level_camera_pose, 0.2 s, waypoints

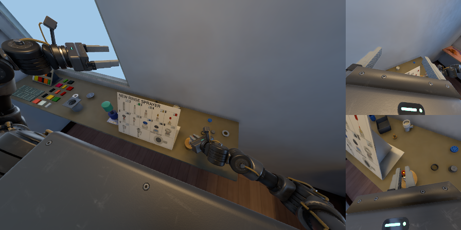R 117 617 287, -32 66 68, 90 0 43, 11. L -236 221 434, 80 25 55, 56 2 -83, 110. Camera 1602, 0 81 58, 100 0 0
R529654322468566568590500543011 L441555359580525555556502417110

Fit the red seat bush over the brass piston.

R529654322468566568590500543022
